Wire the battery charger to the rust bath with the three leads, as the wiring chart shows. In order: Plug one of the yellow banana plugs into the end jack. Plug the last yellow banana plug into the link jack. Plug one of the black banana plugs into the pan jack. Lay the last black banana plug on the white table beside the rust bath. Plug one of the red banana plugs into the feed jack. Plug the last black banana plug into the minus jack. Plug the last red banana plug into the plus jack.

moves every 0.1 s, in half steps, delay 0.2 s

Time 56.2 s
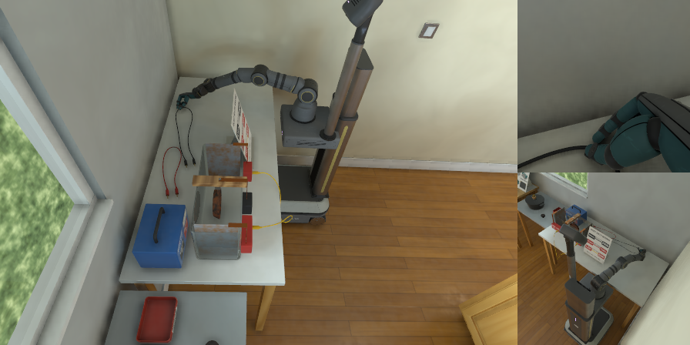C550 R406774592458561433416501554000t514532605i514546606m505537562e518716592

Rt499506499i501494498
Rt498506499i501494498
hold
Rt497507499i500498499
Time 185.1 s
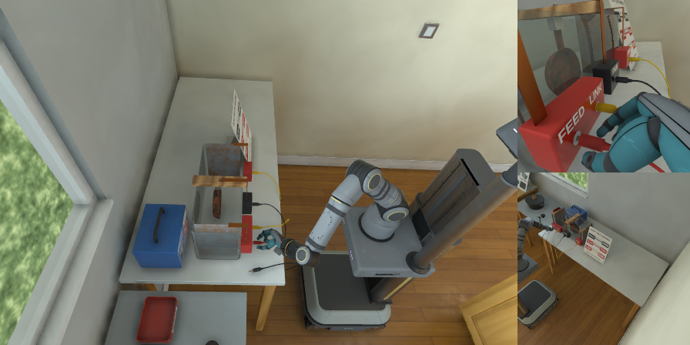C550 R518757376425567499500500600013t513521604i513557605m505536562e596681397

hold
Rt500504500i500496500
Rt500503500i500496500
Rt500503500i500496500
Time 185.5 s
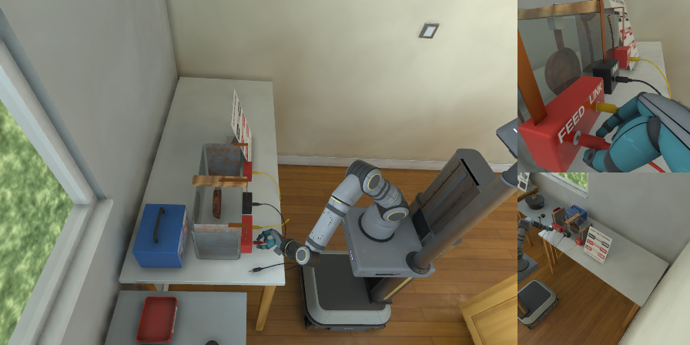C550 R518757376425567499500500600006t513526604i513553605m505536562e596681397

Rt499503500i500496500
Rt500501500i500501500
Rt501514495i502485494m500500499
Rt504529486i506471484m500500497
Rt506538476i509463474
Rm500500497
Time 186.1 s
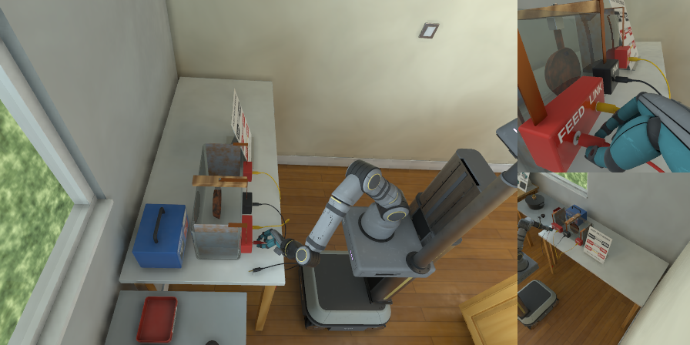C550 R518757376425567499500500600001t513529604i513550605m505537561e596681397

Rm500500497
hold
Rm500500497
hold
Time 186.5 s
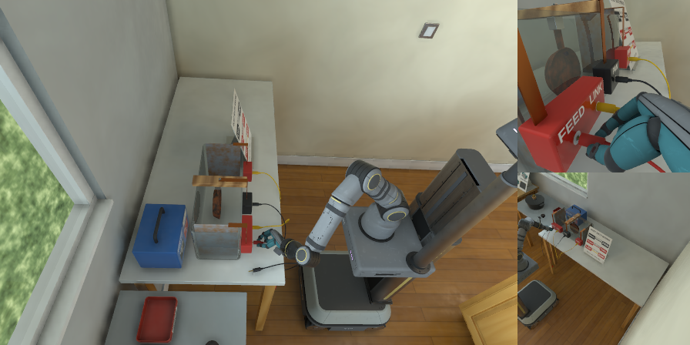C550 R518757376425567499500500600000t513531603i513550605m506537556e596681397

hold
Ri509463474m500500498
hold
R500498500
Rm500501498
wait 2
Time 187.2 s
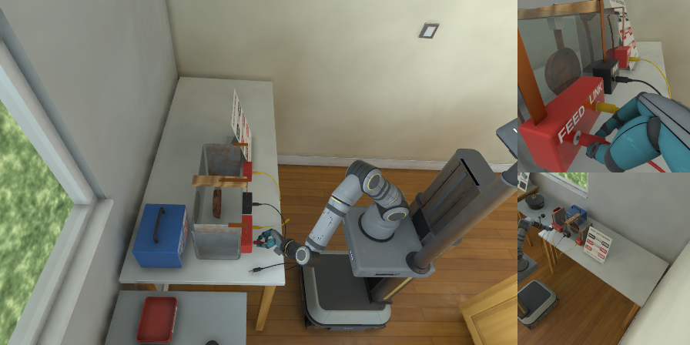C550 R518757376425567500500500600000t513531603i513550605m506537554e596681397

R498498500
R494496500
R490496499
R484496499
R480498499
R478498497
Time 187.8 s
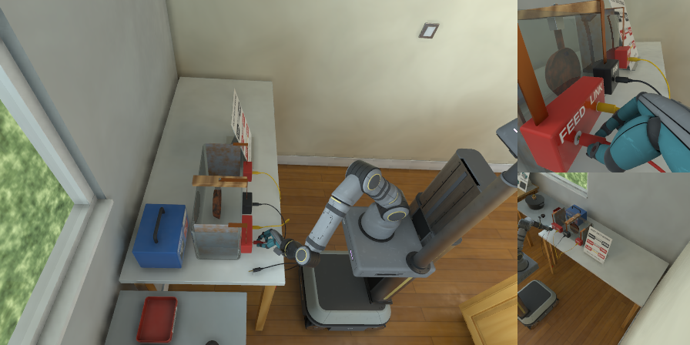C550 R518757375426567500500500600000t513531603i513550605m506538553e596681396

R476500496
R476500496
Rt509533479
hold
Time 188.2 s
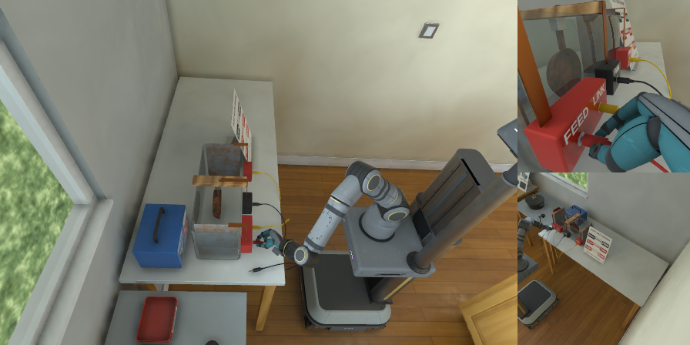C550 R517757375426567500500500600000t510532602i513551605m506538553e595682396

R494500502
R500500502
R506500504
R508498504500498500500
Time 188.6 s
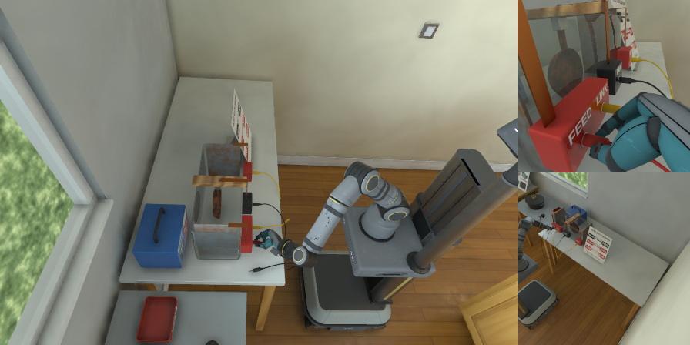C550 R516757375426567500500500600000t511532603i513551605m506538553e595682396

hold
hold
hold
R500498502
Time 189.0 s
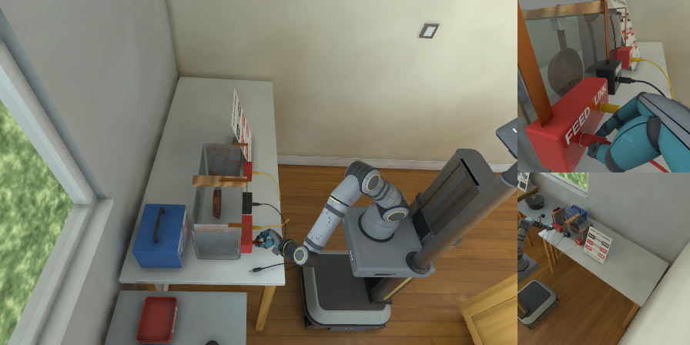C550 R517757375426567499499500600000t513532603i513551605m506538553e596681396

hold
hold
R502498502
R500498502
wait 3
Rt507533480i509463475
Rt504517493i504480492
Rt500499500i500500501
Ri500501500
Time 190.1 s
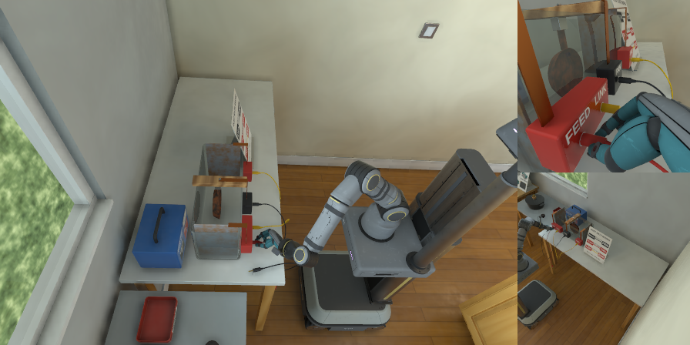C550 R517757375426567499499500600001t512531603i513551605m506538553e596681396

Rt500499500i500501500
Rt500499499i500502499
Rt500498499i500502499
Ri500502499
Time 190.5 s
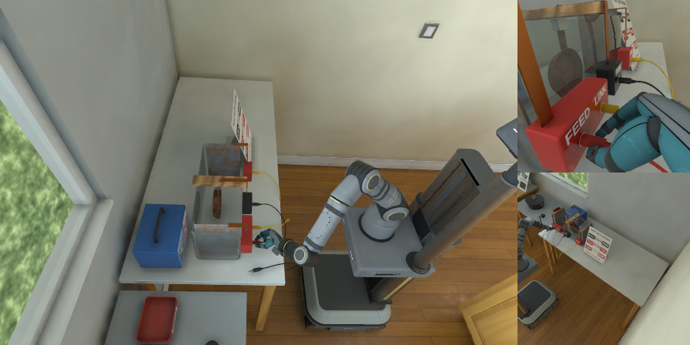C550 R517757375426567499499500600005t512528603i513553605m506538553e596681396

Rt500498500i500502500
R508492501t501493501i500505500m500499504
R522476499t501493502i500504501m500500505
R538460498500502502500m500500505
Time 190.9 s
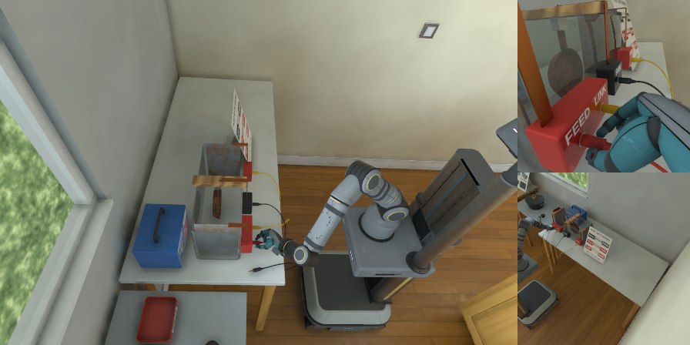C550 R517757375426567499499500600009t512525603i513556605m506537554e596681396

R550446495500504504500t500497501m500500505
R555448491500508504500m500500504
R553456491500510504500t500499500m500499503
R539472492500508504500m500500502
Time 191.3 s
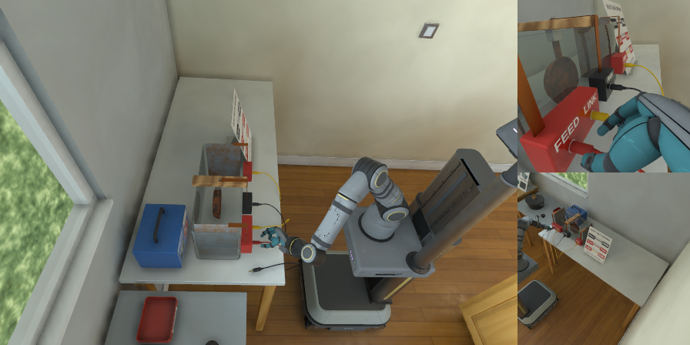C550 R524749375424565500501500600016t513520604i513559606m506537560e602676397

hold
hold
R500498502500502500500
R500500502
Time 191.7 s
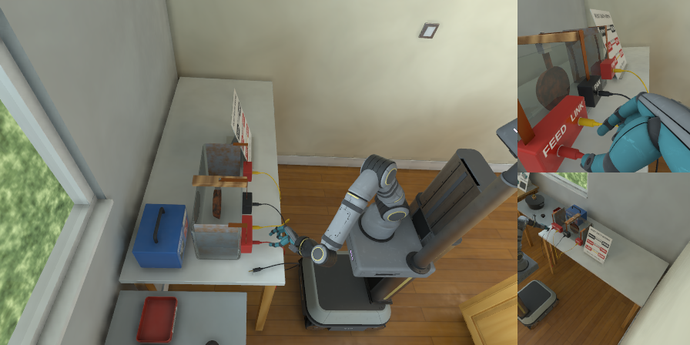C550 R529746374423564503504501600016t513519604i513559606m506537562e606674396

hold
B501501500
B504505500
B510513500
B518524500
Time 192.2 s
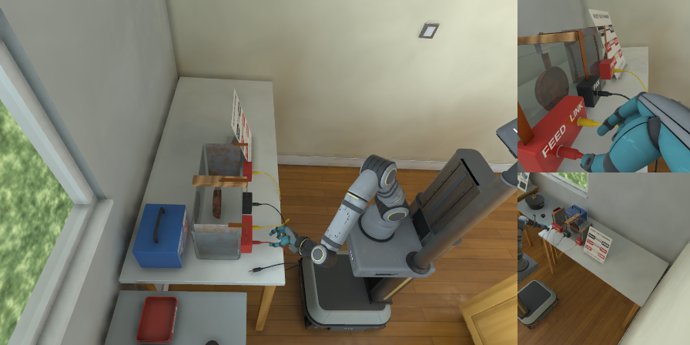C550 R529746373423564503505501600016t513519604i513559606m506537562e605674396

B526533500
B532541499
B537547499
B541552499
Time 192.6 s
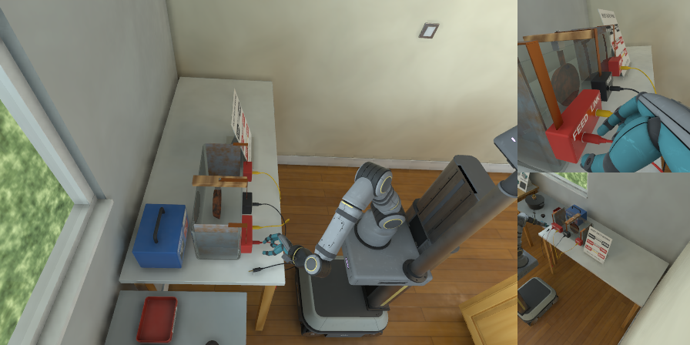C550 R518746359423564504505501600016t513519604i513559606m506537562e596674384

B543555500
B544557500
B544556500
B542554499
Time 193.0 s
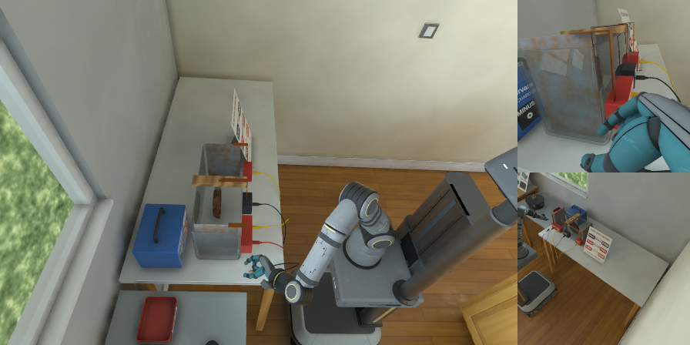C550 R503746340423564504505500600016t513519604i513559606m506537562e579674362

B539550499
B534545499
B529537500
B523528500
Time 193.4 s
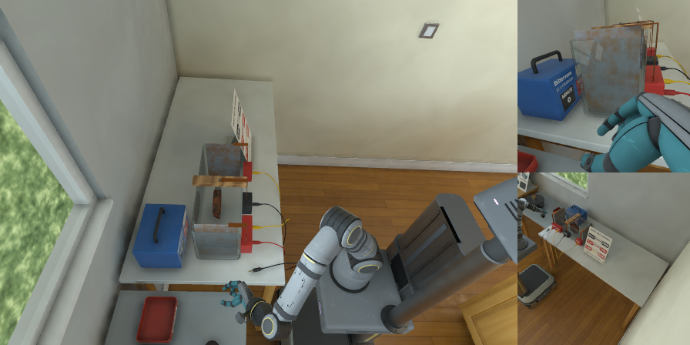C550 R487746319423564504505500600016t513519604i513559606m506537562e563674342

B515519500
B507510500
hold
hold
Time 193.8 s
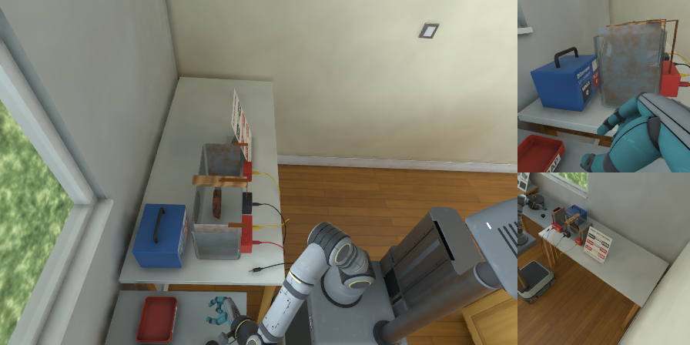C550 R480746311424564504505500600016t513519604i513559606m506537562e557674333

hold
hold
hold
hold
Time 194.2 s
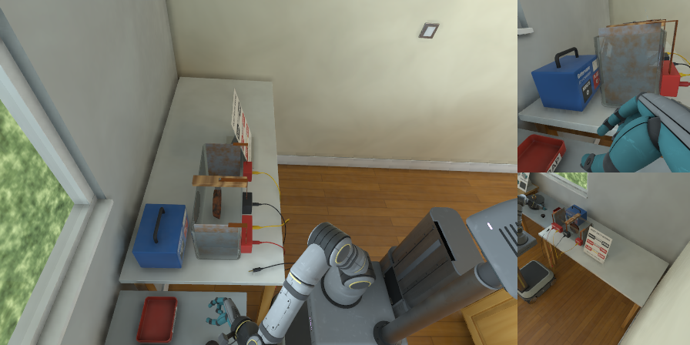C550 R480746311423564504505500600016t513519604i513559606m506537562e557674333

R489506519502502498500t500496500i500504500
R476514541504502498500t500491500i500509500
R456526570508504496500t500492500i500508500
R443534591512506495500
R431540608514508495500
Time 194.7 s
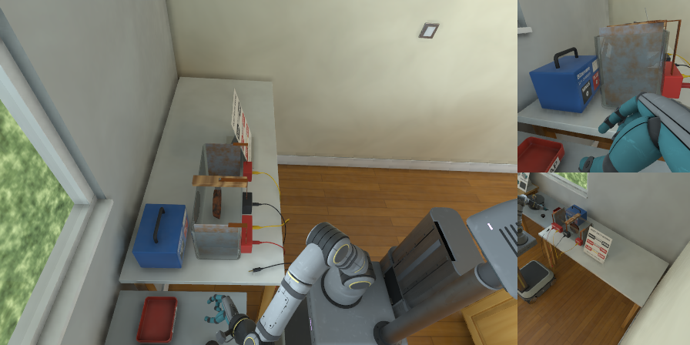C550 R476749318424565507507498600028t512512604i513567606m506537562e555675334

R427542616514508493500
R425544618514506493500
R427542616514506493500
R430540606512506495500
